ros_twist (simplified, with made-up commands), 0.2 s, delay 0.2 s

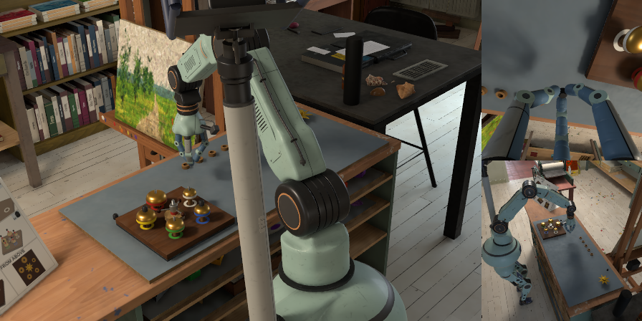R 535 -109 997, 0 0 -100, 29 96 0, 10, tips 0 -11 146, 13 7 147, -12 7 146. Base. Camera -742 841 1877, 65 -58 -49, -68 -73 -3

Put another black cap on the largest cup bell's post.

twist: {linear: {x: -0.068, y: 0.221, z: 0.049}, angular: {x: 0.00, y: 0.00, z: 0.00}}
gripper: {position: 0.000}
thumb: {thumb_x: 0.000, thumb_y: 0.000, thumb_z: 0.000}
index: {index_x: 0.000, index_y: 0.000, index_z: 0.000}
middle: {middle_x: 0.000, middle_y: 0.000, middle_z: 0.000}
cmd_vel: {linear: {x: 0.000, y: 0.000}, angular: {z: 0.00}}
